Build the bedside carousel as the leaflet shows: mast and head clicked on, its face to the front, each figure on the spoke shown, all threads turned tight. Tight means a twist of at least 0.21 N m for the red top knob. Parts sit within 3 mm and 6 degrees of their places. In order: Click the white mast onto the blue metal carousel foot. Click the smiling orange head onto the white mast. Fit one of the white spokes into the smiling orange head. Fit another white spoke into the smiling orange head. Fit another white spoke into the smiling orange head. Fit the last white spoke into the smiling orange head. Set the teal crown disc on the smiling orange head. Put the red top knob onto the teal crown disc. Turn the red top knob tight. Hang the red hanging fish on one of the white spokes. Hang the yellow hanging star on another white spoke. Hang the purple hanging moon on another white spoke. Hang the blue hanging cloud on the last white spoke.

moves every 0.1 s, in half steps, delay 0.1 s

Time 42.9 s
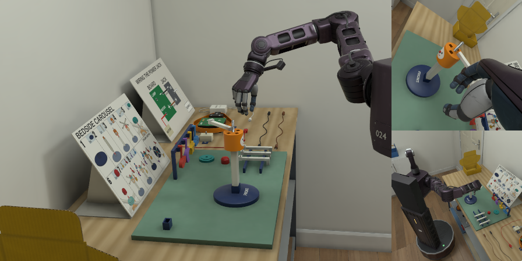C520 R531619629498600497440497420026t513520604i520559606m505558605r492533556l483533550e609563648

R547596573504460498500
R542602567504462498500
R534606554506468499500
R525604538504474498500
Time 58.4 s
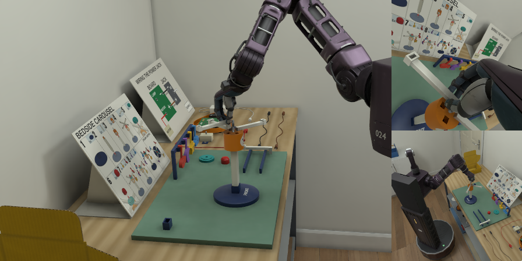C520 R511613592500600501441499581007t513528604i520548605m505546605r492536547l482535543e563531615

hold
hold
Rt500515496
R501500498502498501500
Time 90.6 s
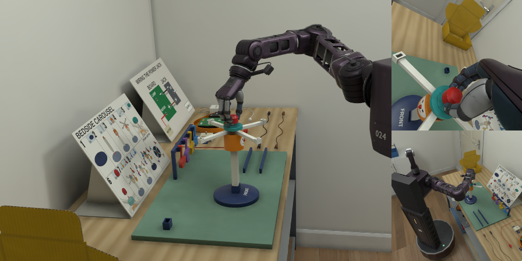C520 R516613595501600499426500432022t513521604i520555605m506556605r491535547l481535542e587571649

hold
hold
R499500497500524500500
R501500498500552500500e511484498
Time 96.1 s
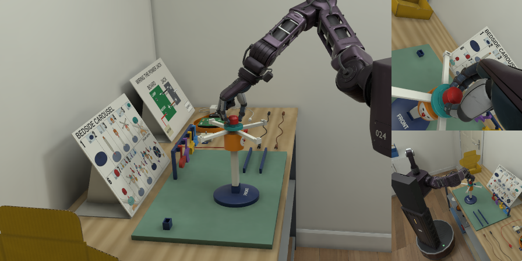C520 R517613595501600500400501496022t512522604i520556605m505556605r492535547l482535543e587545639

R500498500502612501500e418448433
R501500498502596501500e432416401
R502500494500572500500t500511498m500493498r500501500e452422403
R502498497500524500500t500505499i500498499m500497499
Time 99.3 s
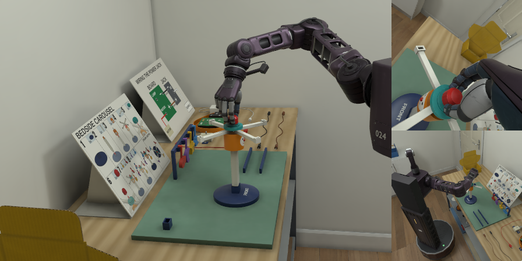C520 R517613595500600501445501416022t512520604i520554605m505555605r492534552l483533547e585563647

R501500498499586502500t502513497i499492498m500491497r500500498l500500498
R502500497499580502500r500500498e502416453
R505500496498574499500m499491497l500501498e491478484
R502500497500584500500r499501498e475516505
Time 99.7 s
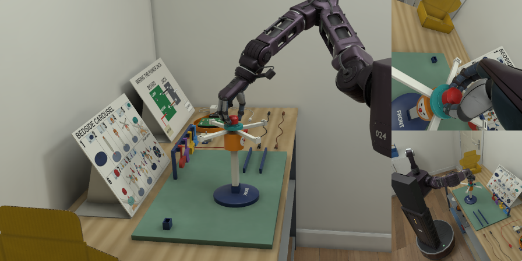C520 R517613595500600501407501464022t513520604i520554605m506555605r492533550l483533545e590544638

R501500498499598502500
R501500498501610503500e427488473
R501500498502614501500e415440429
R501500496502600501500e426418399
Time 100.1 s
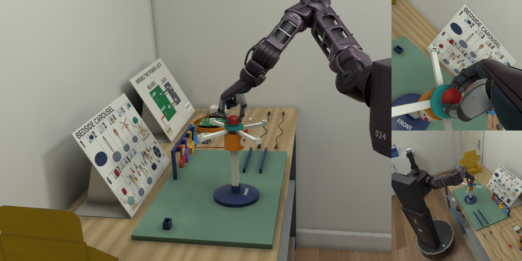C520 R517613596500600500405500530022t513520604i521554605m505555605r491534548l482534543e581544637

R501500496502578501500t500512497i498493498m500492497r500501500l500501500e444440414
R501500496500534500500t500506499i499497499m500496499
R501500498498484499500t501500500i500501500m500500499r500499500l500499500
R503500499498438499500t501498500i501503500m500502500r500499500l500499500
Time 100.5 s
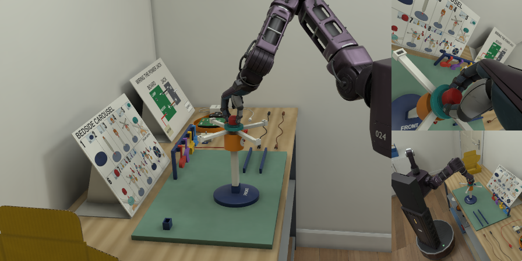C520 R516613595500600501434499575022t513520604i520554605m505555606r492535548l482534543e569532621

R503500499500408500500t500496500i501504500m500505500e572524561
R503500499500392500500t499494500i500509500m500509500r500500501l500500501
R502498497500388500500t499495500i499507500m500507500r500500503l501500503e576508534
R502498497500400500500t499499500i499504500r500500506
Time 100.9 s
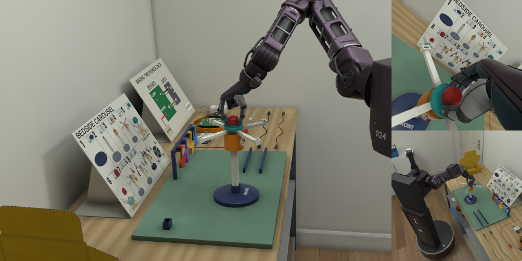C520 R517614595501600500404501526032t514515604i521560605m505560605r492534548l482533544e581537632

R498498499499416502500t499501500l500499504e531504511
R496498499499428502500e520552542
R496498502501426503500r500500502l500500503e511610573
R500500500502414501500t500501500
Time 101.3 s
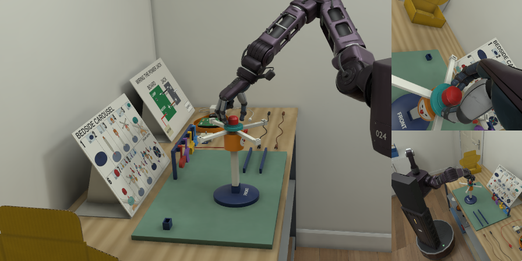C520 R517613595500600500406500465037t513514604i520564605m505564605r492534554l482532548e589540636

R501500496501402498500r500500501
R500500493501394498500
R500500493500394500500t500505500i500495500m500495500
R501500496500410500500
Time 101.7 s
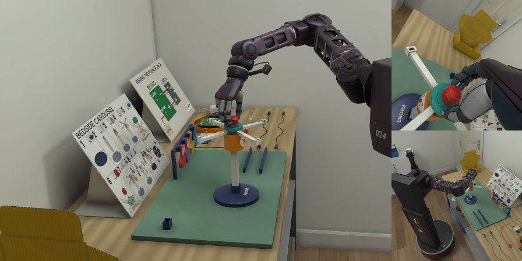C520 R517613596500600500448500415036t513515604i520564605m505564605r492534555l482533550e585564647

R501500498503432499500t500505500i500495500m500495500
R503500499503462499500t500504500i500495500m500495500
Rt500504500i500499500m500495500
Rt500499500m500497500
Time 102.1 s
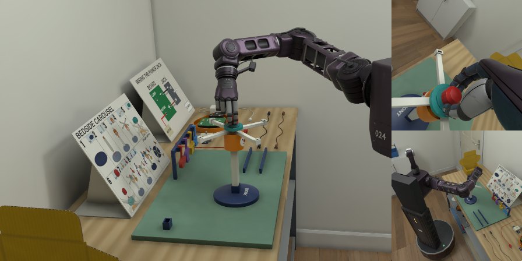C520 R516613595500600500495500400026t513520605i520558606m505558605r492534555l482533550e575573646

Rt500506499i499496499m500498499
Rt501511497i499493498m500495497r500500498l500500498
Rt501509498i500495499m500496498l501500498
R501500498500516500500t501510498i500495499r500500497
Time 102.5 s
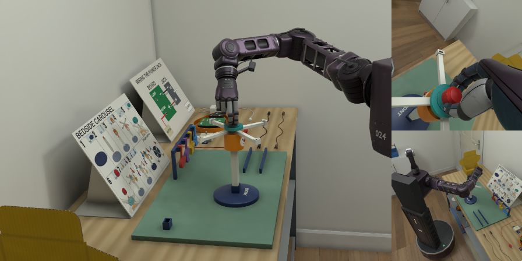C520 R517613595500600500496500400023t513521604i520557605m505557605r492534554l482533549e574573646

R499500497500540500500m500495499l501500498
R501500498502568501500i499495499r500500498
R501500498502592501500r500500498l500500498
R501500498500602500500t502511497m500494498r500500498l500500498
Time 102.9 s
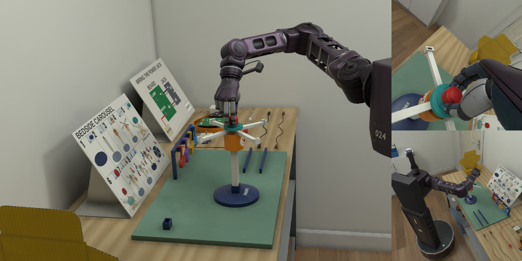C520 R517613595500600501462501408023t512521604i520557605m505557605r492533552l483533547e580569647

R501500498500598500500t502513497i499494499r500500498
R501500498500590500500t502514496i499493498m500493497r500500498l500500498
R499500497499582502500r500501498l500501498
R501500496500576500500e496436463
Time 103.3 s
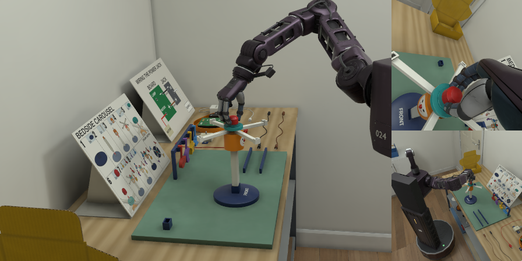C520 R517613596501600501416501446022t513522604i520557605m505557605r492533549l482533545e589551643

R503500495500578500500e484492492
R499500497500592500500
R498498499501604503500r500501499l500501500
R498498499502612501500e419482463
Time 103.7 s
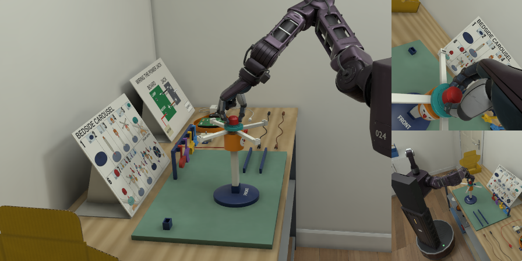C520 R517613595501600499401502511022t513522604i520557605m506557605r492534548l482534543e586545638

R499498497502608501500e421438420
R499498497502590501500e433430409
R501498496502560501500t502510498i499495499m499495499r500501500e458448426
R501498498499510502500t501503500i500499500m500498500r500501500
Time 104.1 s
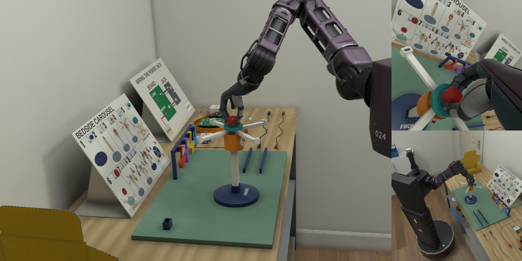C520 R517613595500600500431500572022t513522604i520557605m506557605r492535547l482535543e571535625

R503500499498460499500t500499500i500501500m500501500r500499500
R503500499498422499500t500497500i500503500m501503500r500499500e561520553
R503500499500400500500t499495500i500505500m500506500
R502500497500390500500t499494500i500505500m500506500r500499502l500499503e579516544
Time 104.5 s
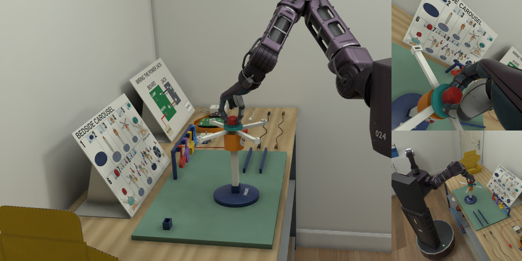C520 R517614595501600499411501546028t513519605i521559605m506559605r492535548l482535543e575535627

R502500497500392500500t499496500m500503500r500499505
R501498498499408502500t500499500m500501500l501498503
R497496501501424503500l501498503e523522523
R496498502501432503500i499501500r500500502e515578561
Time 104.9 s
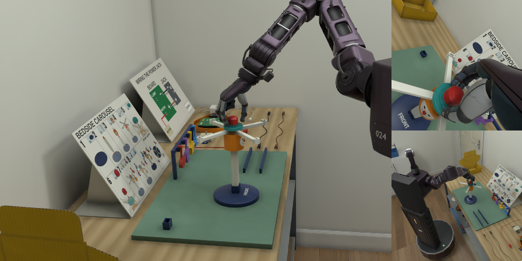C520 R517613595501600500403501476036t513515605i521563605m506564605r492534552l482533547e588536632

R497502501500424500500e502624579
R499502497500410500500r500500502l500500501
R502500494500398500500
R503498492502392501500
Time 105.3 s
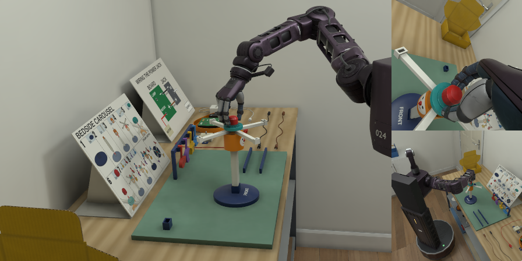C520 R517614596500600499431500427036t513515605i520564605m506564605r492534554l482532549e589557645

R500498493502400501500t500505500i500495500m500495500r499500501l500501501
R499500497503418499500
R500502500501446498500t500505500i500495500m500495500
R501500498501474498500t500505500i500495500m500495500
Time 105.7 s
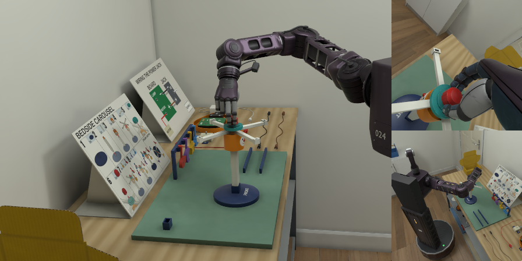C520 R516613595500600500490499401028t513519605i520559605m505559605r491534555l482533550e577571647

Rt500499500i500495500m500495500
Ri500495500m500497500
Rt500506499i500499500m500498499
R500500500500504500500t501513497i500498499m500497498r500500498l500500499
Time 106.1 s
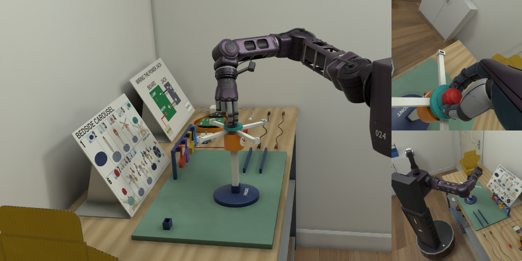C520 R517613595500600500496500400025t513518605i520555606m506556606r491534555l482533550e574573646

R500500500500524500500t501518495i499495498m500494497l500500498
R501500498502550501500i499493498m499493497r500500497
R501500498502580501500m499491497l501500498
R501500498500600500500t501515496r500500498l501501498
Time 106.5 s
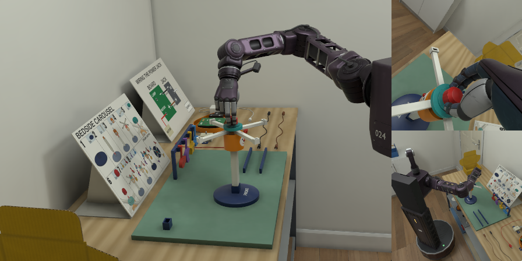C520 R516614595500600500472500404022t513522604i520556605m505557605r491534553l482533548e578571647

R501498498500602500500r500500498
R500500500500596500500r500500498l500500498
R500500500499588502500
R502500497500578500500r500500498l500500498e505412453
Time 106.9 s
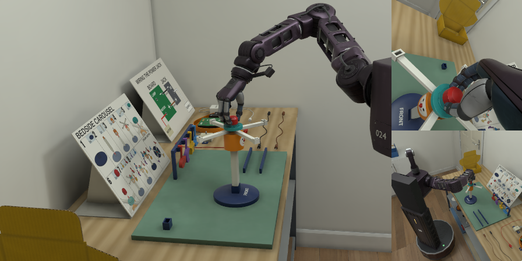C520 R517614595501600500417501445022t513522604i520556605m505557605r491534551l482534546e589555644

R502500497500574500500e492470480
R501500498500582500500e476516503
R500500500502598501500t502514496r500501499l500501499
R500500500502610501500e426496477
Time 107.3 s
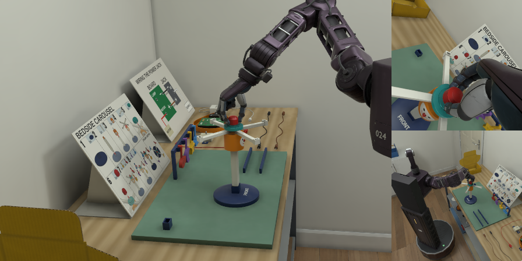C520 R517614595501600499400501499022t513522604i520556605m505557605r492534549l482534544e588546639

R500498500502614501500e417450437
R499498497500602500500e425420407
R501500496502582501500i499492498r500501499e440432409
Rt500507499i499496499m500496499e472462448
